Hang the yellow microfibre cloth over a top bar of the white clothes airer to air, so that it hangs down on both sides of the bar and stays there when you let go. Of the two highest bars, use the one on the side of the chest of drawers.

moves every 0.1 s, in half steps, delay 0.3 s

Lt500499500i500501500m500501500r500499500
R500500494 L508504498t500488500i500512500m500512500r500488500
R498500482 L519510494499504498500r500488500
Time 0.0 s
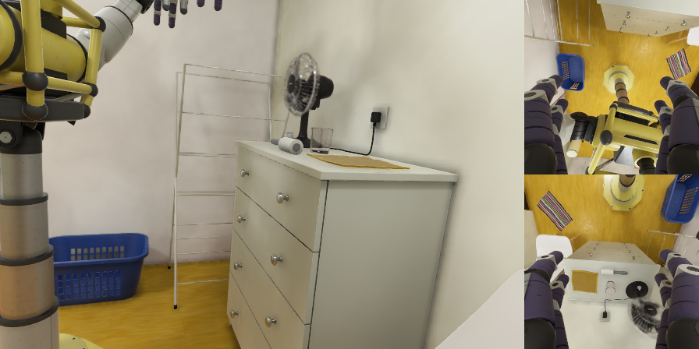C510 R463409520500600500458500591202t529383735i529616735m471616735r471384735e400353425 L408412581500600500543500410202t529617735i529383735m471383735r471617734e346370672

R498500465 L538520488501506496500t500490500i500511500m500511500r500489500
R497500451 L555528483500508494500t500494500i500511500m500511500r500489500
R497500436 L573538479500510492500t500495500i500511500m500511500r500489500e536504489
R496500428 L585544476499512490500t500495500i500511500m500511500r500489500e539504486
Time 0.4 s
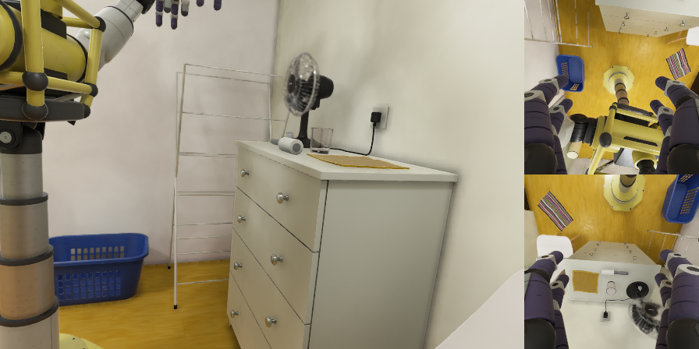C510 R463409518500600500458500591202t529383735i529616735m471616735r471384735e399353424 L411413581501600500541499409185t529605735i529395735m471395735r471605735e347371672

R494498428e508508424 L592548473500512487500t500493500i500511500m500511500r500489500e546508486
R495498439e517514434 L594548473500512485500t500492500i500511500m500511500r500489500e546510488
R498500453 L599550473499512484500t500492500i500511500m500511500r500489500e546512488
R499500471 L597550474499514484500t500491500i500511500m500511500r500489500e546514488
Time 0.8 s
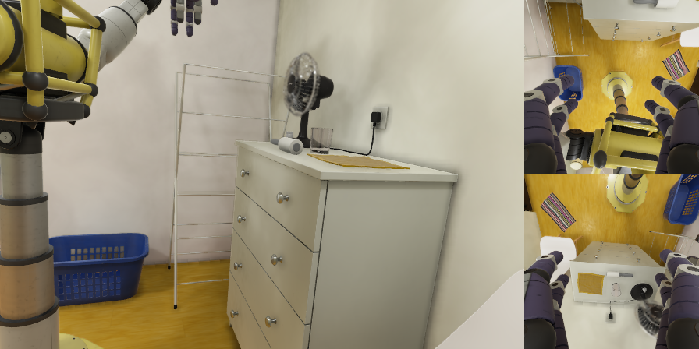C510 R462409504501600500458500591202t529383735i529616735m471616735r471384735e397352411 L427422576505600500534498406164t529598735i529409735m471409735r471591735e356371669

R498498486 L592550473497514484500t500491500i500511500m500511500r500489500e546516488
L592548473497512484500t500491500i500511500m500512500r500489500e545518488
L595548475497512484500t500491500i500512500m500512500r500488500e545520488
L595550475498514486500t500490500i500512500m500512500r500488500e545520488
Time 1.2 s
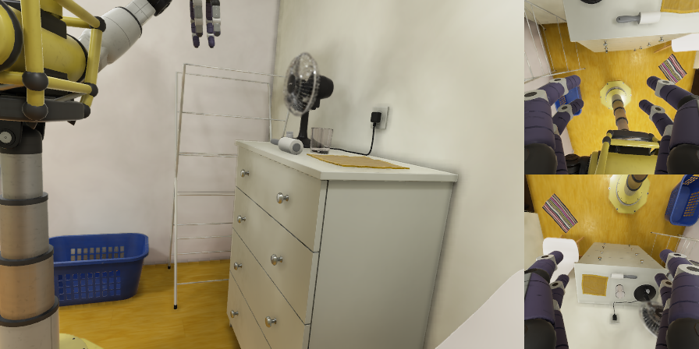C510 R462409496501600501458500591202t529383735i529616735m471616735r471384735e398353400 L445431571513599499525496403141t529588735i529421735m471421735r471579735e367374665

L595550475497514484500t500490500i500512500m500512500r500488500
L596550472499512484500t500491500i500512500m500512500r500488500
L594550473499512484500t500489500i500512500m500512500r500488500
L594548473497514484500t500489500i500512500m500512500r500488500e541526485
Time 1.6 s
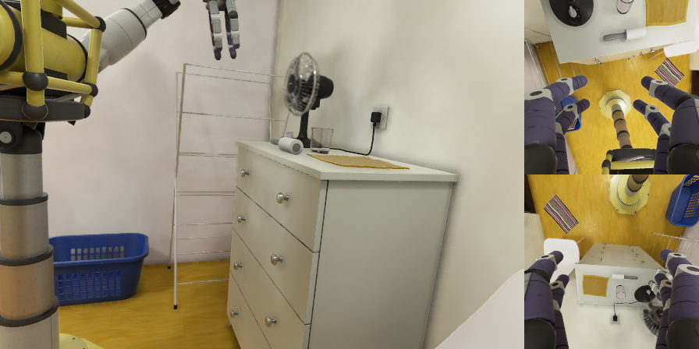C510 R461409495500600500458500591202t529383735i529616735m471616735r471384735e398353400 L468442564520598497514494401111t529573735i529437735m471437735r471563735e378377661

L595548475497514484500t500488500i500512500m500512500r500488500e539526486
R500500500 L597550474497514484500t500488500i500513500m500513500r500487500e543528484
L597550474499512484500t500488500i500506500m500506500r500494500
L597550474498512482500t500487500i500506500m500506500r500494500
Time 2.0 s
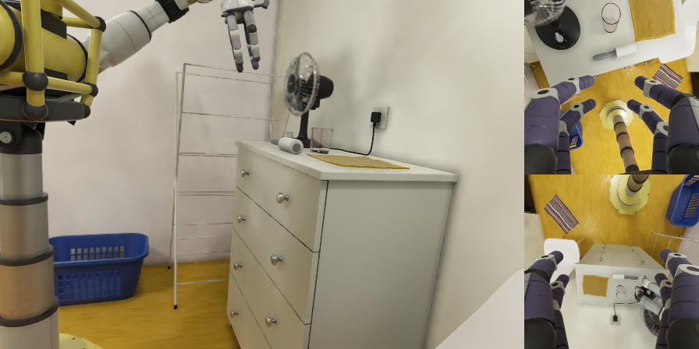C510 R461409495500600500458500591202t529383735i529616735m471616735r471384735e398353400 L488453558528596494504493400082t529560735i529452735m471452735r471548735e389383656

L596550472497514482500t500487500
L595548475497514484500t500497499i500506499m500506499r500494499e543536482
L597550474499512484500t500492497i500516496m500515496r500484496e541536477
L597550474499512484500t500495499i500505499m500505499r500495499e541538477
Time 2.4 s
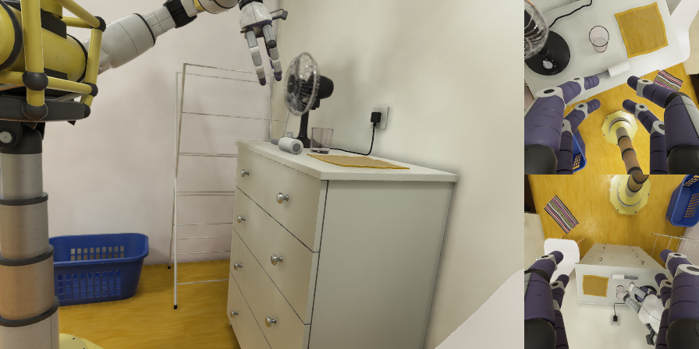C510 R462409495500600500458500591202t529383735i529616735m471616735r471384735e399353400 L506462553534594491495493400059t529545735i529461735m471461735r471539735e400389650

L597550474499514484500t500490499i500508498m500508498r500492498e543544478
L597548476497514484500t500501501i500491502m500491502r500509502e542544479
L597550474497512484500t500503501
L597550474498512482500m500492502
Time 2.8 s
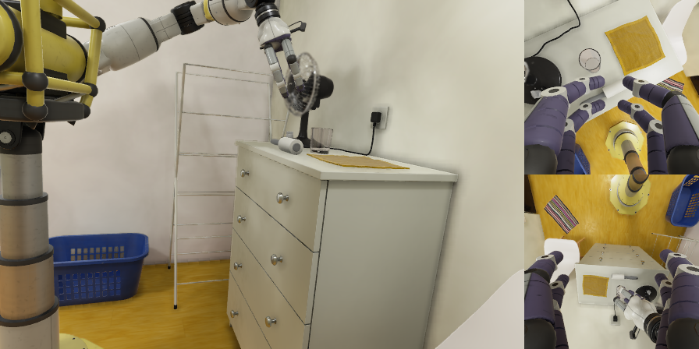C510 R462409495500600500458500591202t529383735i529616735m471616735r471384735e399353400 L529473547541590487483493402036t529534733i529472733m471472733r471527733e411398644

L597552474498512482500
L597550474499512484500
L599550473499514484500
L597550474499512484500
